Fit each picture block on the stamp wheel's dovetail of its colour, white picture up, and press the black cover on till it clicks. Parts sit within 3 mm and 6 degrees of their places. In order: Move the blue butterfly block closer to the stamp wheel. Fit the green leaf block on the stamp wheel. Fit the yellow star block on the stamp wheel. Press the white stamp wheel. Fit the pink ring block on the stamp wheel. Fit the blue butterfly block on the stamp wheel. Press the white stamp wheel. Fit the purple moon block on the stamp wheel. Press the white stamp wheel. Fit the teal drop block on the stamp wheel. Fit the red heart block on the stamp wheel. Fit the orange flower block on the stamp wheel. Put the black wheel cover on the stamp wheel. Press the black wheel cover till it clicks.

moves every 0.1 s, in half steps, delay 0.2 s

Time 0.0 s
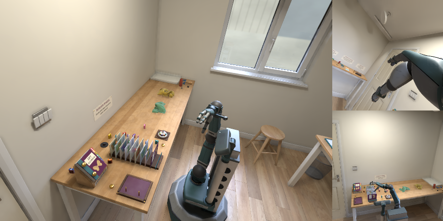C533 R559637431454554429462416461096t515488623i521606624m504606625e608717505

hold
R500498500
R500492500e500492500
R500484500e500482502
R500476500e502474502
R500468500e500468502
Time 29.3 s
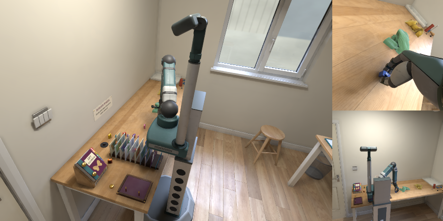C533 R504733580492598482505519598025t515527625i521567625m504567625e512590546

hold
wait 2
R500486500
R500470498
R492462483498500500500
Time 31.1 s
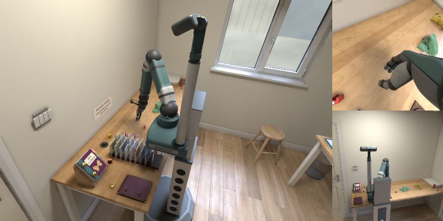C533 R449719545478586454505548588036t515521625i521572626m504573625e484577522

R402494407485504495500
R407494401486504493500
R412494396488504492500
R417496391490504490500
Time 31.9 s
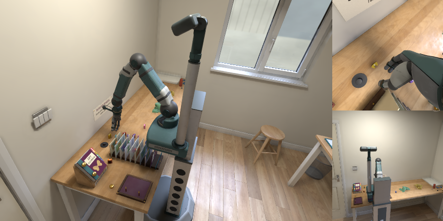C533 R415717503485580442517560578036t515521625i521572626m504573625e463580498

R446506383499504488500
R450508394501502487500
R455510407502502491500
R459512425503502493500
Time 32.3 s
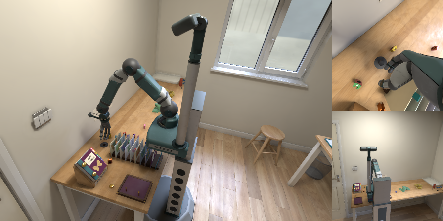C533 R403718476492581442525558577036t515521625i521572626m504573625e456585484

R463516443501502496500
R466516464502502498500
R471514482
R483508496500500500500
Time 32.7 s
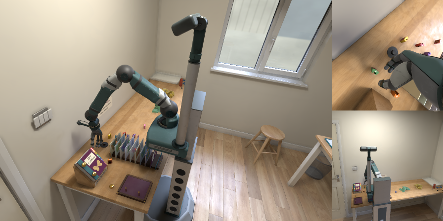C533 R395721464493582443528556578036t515521625i521572626m504573625e450592476

hold
hold
R500500500
R500502500
R498514502500502500500
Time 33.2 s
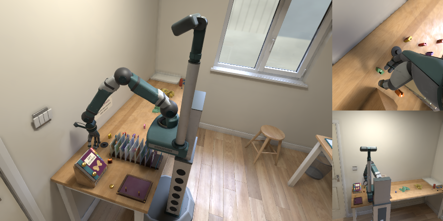C533 R394722464494582443528556578036t515521625i521572626m504573625e449594475

R497528505
R497536503500502500500
R498536500
R500534500
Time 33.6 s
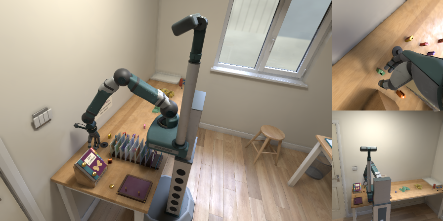C533 R393726464493582443529556577036t515521625i521572626m504573625e446597475

R502528500
R500516500
R500506500
hold
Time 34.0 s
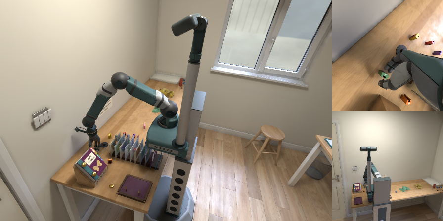C533 R393733464493582443529556577036t515521625i521572626m504573625e444601475

Rt500507500i500494500m500495500
hold
Rt500507500i500494500m500495500
Rt500506500i500494500m500495500
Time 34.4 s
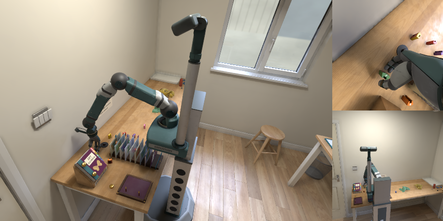C533 R393733464493582443529556577028t515526625i521568626m504569625e444601475

Rt500505500i500494500m500495500
Rt500505500i500494500m500495500
Rt500505500i500494500m500494500
Rt500506500i500494500m500495500
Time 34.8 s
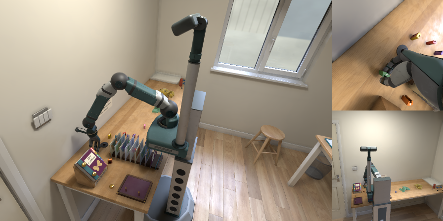C533 R393733464493582443529556577017t515531625i521562626m504564625e444601475

Rt500500499i500499499m500494499
Rt501504499i500496499m501499500
Rt501508498i499494498m501499499
Rt501513497i499491498m500499499
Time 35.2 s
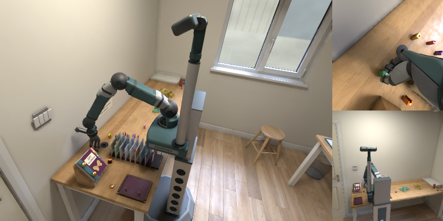C533 R393733464493582443529556577012t515532625i521559626m504559626e444601475

Rt501514496i499490497m500496498
hold
Rt502512496
hold
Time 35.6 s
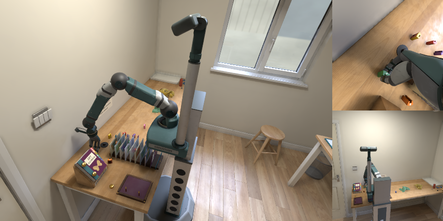C533 R393733464493582443529556577009t514535625i521559626m504559625e444601475

hold
R500484500
R502464500
R510446500
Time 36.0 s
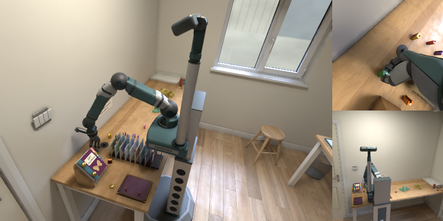C533 R393732464493582443529556577009t515535624i521559626m504559625e444601475

R520430500500496500500
R531412493498490502500
R540398487499484504500
R550390475497474505500
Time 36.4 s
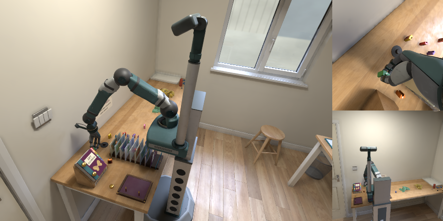C533 R396720464493582443527557578009t515535624i521559626m504559625e453589475

R554390466497462507500
R556400455496450511500
R558410448497440513500
R556426445497436513500
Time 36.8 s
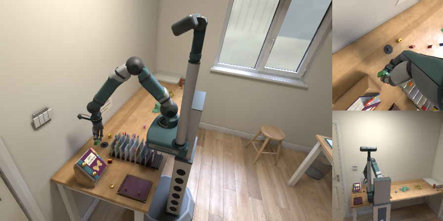C533 R409694456504580440501560580009t515535624i521559626m504559625e473572474

R550442446499434515500
R546456447499434515500
R544466449499434516500
R540474450501434516500
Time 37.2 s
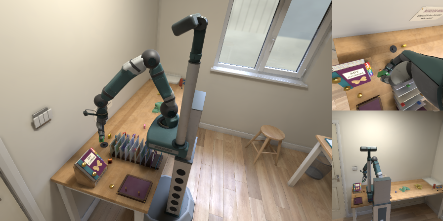C533 R420681446521580444462559571009t515535624i521559626m504559625e490564474

R538480451501434516500
R536488451502434518500
R535494452502434518500
R528502451504436520500
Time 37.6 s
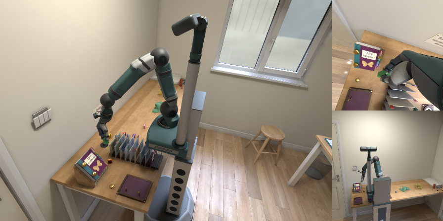C533 R430676436536585462422550538009t515535624i521559626m504559625e499562474

R524508450504438520500
R516512451504442518500
R508518453504450518500
R496526452503458516500
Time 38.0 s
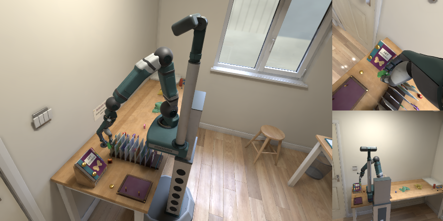C533 R435677428537591480408538503009t515535624i521559626m504559625e501561472

R486530454503468512500
R480526463501480506500
R480518474501492504500
R487510486498498502500
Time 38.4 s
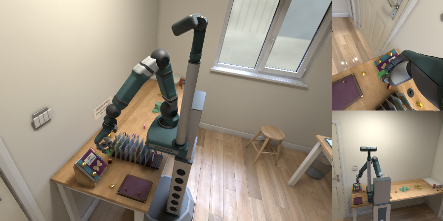C533 R432684418532595494408529475009t515535624i521559626m504559625e494564467

hold
hold
hold
hold
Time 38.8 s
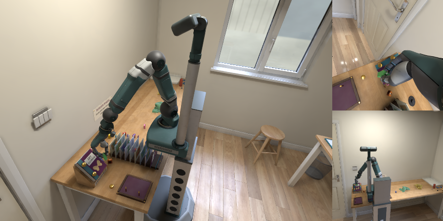C533 R431685416531595493407528474009t515535624i521559626m504559625e492565465

hold
Rt502511497i499489496 B495500495
B487500487
B477500477
R504498501 B469501469
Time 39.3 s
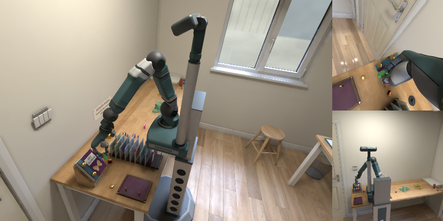C533 R431685417531595493407528476009t515534625i521558626m504559625e494565465

B460501460
B453502453
B447503446
B441503441
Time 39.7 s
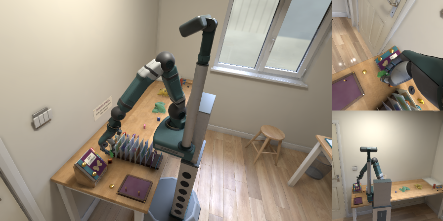C533 R441685424530595489405528487009t515534625i521558626m504559625e509565464

R498500502 B436504439
B433504435
B432504433
B431504433
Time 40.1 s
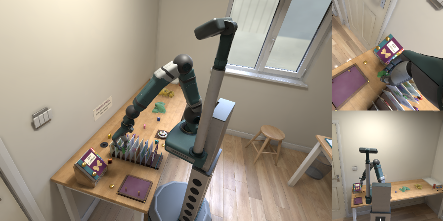C533 R461685433526595483404528507009t515534625i521558626m504559625e532565459

B432505433
B434504435
B437504440
B441504443
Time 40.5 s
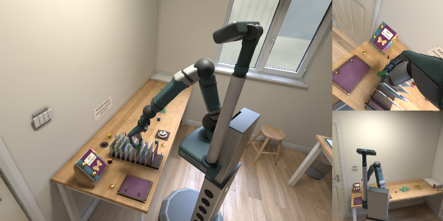C533 R481685437522595478408528527009t515534625i521558626m504559625e556565448

R500500500 B447503448
B454503457
B462502463
B470502472
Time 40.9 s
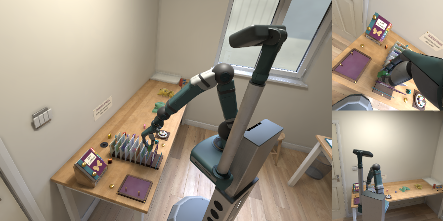C533 R494685437519595476412528539009t515534625i521558626m504559625e573565436

R498500500 B479501481
B488501490
B498501493
B510501487
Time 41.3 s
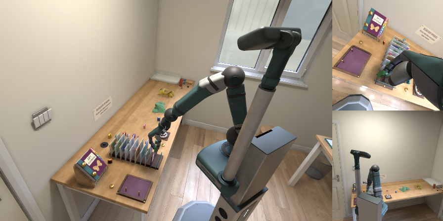C533 R501685436518595474415528545009t515534625i521558626m504559625e579565430

B523500473
R499502504 B535499456
B546498443
B554497436
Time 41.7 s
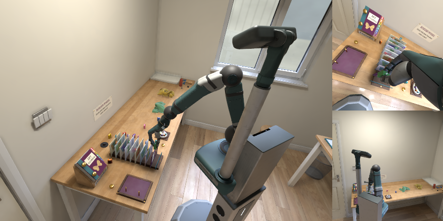C533 R498685455516595473419528551009t515534625i521558626m504559625e576565439

R500500502 B560496430
B563496428
B562496430
B559496434
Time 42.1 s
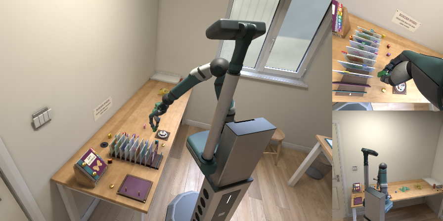C533 R497685496511595471429528565009t515534625i521558626m504559625e571565469

B553496440
B544497451
B533498464
B521498479
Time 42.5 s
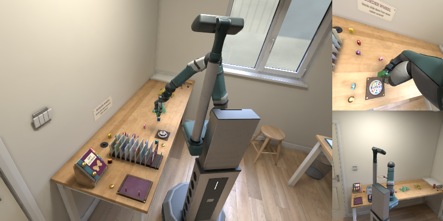C533 R504685540505595469443528577009t515534625i521558626m504559625e572565497

B508499491
R499498496
hold
hold
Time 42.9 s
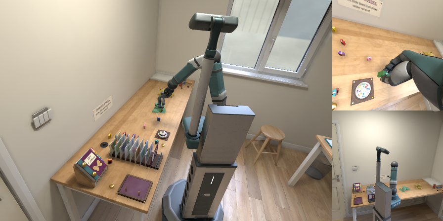C533 R506685545504595469445528579009t515534625i521558626m504559625e573565503

hold
hold
hold
hold
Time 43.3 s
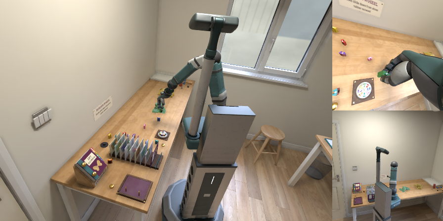C533 R506685545504595469445528578009t515534625i521558626m504559625e573565503

hold
R499512496502494500500 B500500500
R498526490504488499500
R496542482508480500500
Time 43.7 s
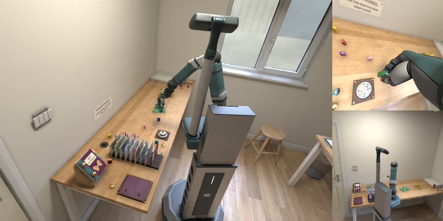C533 R506686544505595470443528578009t515534625i521558626m504559625e572565504

R497552476510472500500
R496562470514464499500
R495570466516460501500
R495570466518460500500
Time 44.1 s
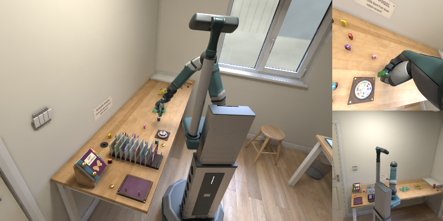C533 R505697540511597479429522566009t515534625i521558626m504559625e565568506

R495568468516460501500
R496560472515466501500
R497550478513472501500
R499540484508480500500
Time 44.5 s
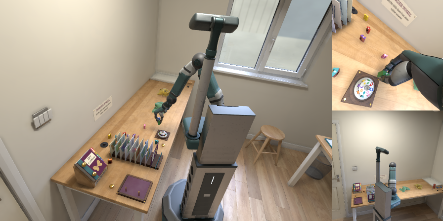C533 R504713534515599497411515544009t515534625i521558626m504559625e554574510

R499530488506488501500
R499516494
hold
R500500500500500500500
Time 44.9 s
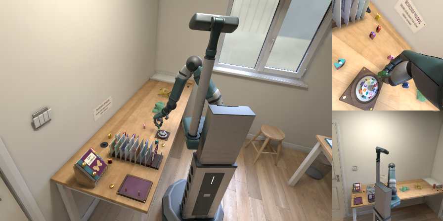C533 R504718532514599502408513537009t515534625i521558626m504559625e549579511

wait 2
R500504498
R502508498
R502512500
R502512500
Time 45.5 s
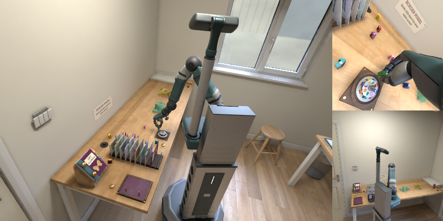C533 R504719532514599502408513537009t515534625i521558626m504559625e548579511

R502510500
R502510500
R502510500
R502510500
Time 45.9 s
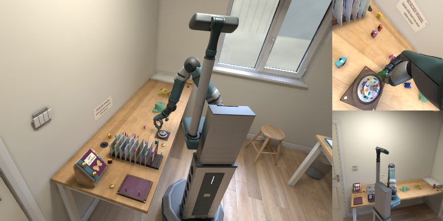C533 R505722532514599502408513537009t515534625i521558626m504559625e546581512

R500508500t501511497i500491497
R500508500
R502508500
R502508500
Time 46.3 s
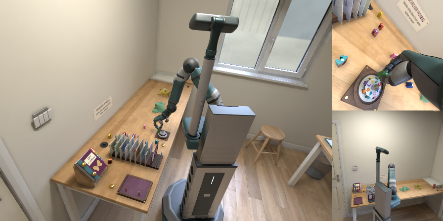C533 R505724532514599502408513537009t515534625i521558626m504559625e545583513

R502508500
R502508500
R502508500
R500506500
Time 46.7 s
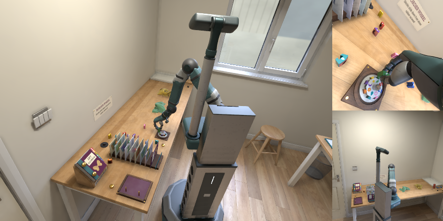C533 R505725532514599502408513537009t515534625i522558626m504559625e544584514

R500504500
R502506500
R502508500
R502506500
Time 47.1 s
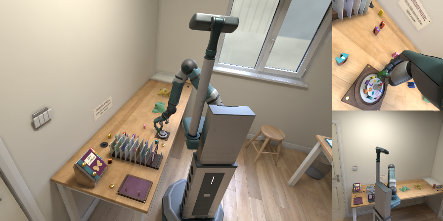C533 R505727532514599502408513537009t514534625i522558626m504559625e543585515

R502506500
R502508500
R500508500
R500508500
